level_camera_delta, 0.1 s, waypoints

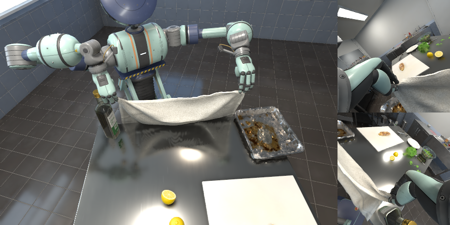R -258 576 643, -5 96 29, 34 29 -90, 0, tips 16 39 125, 22 50 126, 7 49 126, -12 47 122. L 278 578 673, 3 93 -37, -7 37 93, 0, tips 13 -38 124, 22 -51 126, 5 -53 126, -12 -47 121. Camera 842, -4 72 69, 100 5 0

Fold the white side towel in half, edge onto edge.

R490550460501503504501t503535481i497479489m499488492 L510540460496496500500t506468484i496520490m500512494r500500500
